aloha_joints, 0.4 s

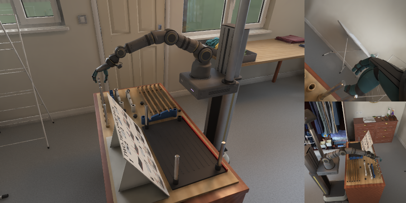R joints 6 55 3 53 3 23 -8, 740 -26 203, 21 0 -98, 98 0 21, 40, tips 12 13 105, 20 66 105, 5 66 105. Torso joints 586. Base. Camera 760 1110 704, -25 -82 -51, -95 31 -2
[0.099, 0.960, 0.054, 0.927, 0.060, 0.406, -0.136, 0.49, 0.012, 0.013, 0.105, 0.020, 0.066, 0.105, 0.005, 0.066, 0.105, 0.586, 0.000, 0.000, 0.000]

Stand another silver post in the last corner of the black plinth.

[0.088, 1.051, 0.046, 0.926, 0.058, 0.315, -0.126, 0.44, 0.013, 0.017, 0.104, 0.020, 0.064, 0.105, 0.005, 0.065, 0.105, 0.586, 0.000, 0.000, 0.000]
